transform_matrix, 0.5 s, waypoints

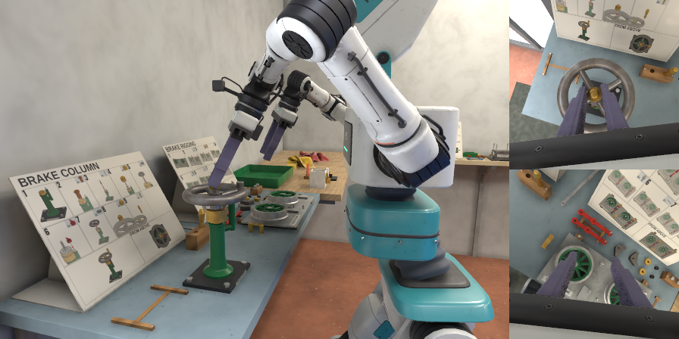R 389 -271 1059, 42 -4 -91, 30 -94 18, 60. L 447 150 1053, 44 12 -89, 26 -96 0, 25. Camera 226 902 1219, 17 -97 -18, -99 -17 -1
right matrix: 0.856 0.299 0.422 0.389 0.346 -0.938 -0.037 -0.271 0.385 0.178 -0.906 1.059; gripper: 0.060
left matrix: 0.860 0.262 0.438 0.447 0.234 -0.965 0.119 0.150 0.454 0.000 -0.891 1.053; gripper: 0.025

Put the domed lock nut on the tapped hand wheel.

left matrix: 0.860 0.262 0.439 0.447 0.233 -0.965 0.119 0.150 0.454 0.000 -0.891 1.049; gripper: 0.035
